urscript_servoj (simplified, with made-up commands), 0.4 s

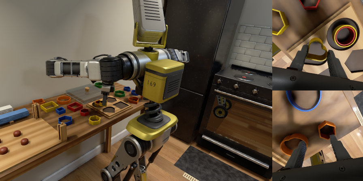R joints 51 80 -74 134 -105 80 -103, 267 -281 60, -8 4 -100, -38 -92 -1, 54. L joints 79 22 -100 125 70 -89 148, 288 50 73, 8 7 -99, 69 -73 0, 44. Torso joints 417. Base. Camera -483 687 588, 59 -71 -39, -74 -67 10
right: servoj([0.8935, 1.3890, -1.2921, 2.3424, -1.8370, 1.3919, -1.7945])
right: rq_move(129)
left: servoj([1.3822, 0.3881, -1.7491, 2.1886, 1.2269, -1.5599, 2.5917])
left: rq_move(154)
set_torso([0.417])
set_base([0.000, 0.000, 0.0000])

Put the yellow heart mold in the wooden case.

right: servoj([0.8696, 1.4630, -1.2983, 2.3244, -1.8240, 1.3398, -1.8694])
left: servoj([1.3388, 0.2737, -1.7467, 2.1686, 1.2116, -1.5999, 2.7630])
left: rq_move(164)
set_base([0.000, 0.000, -0.0001])
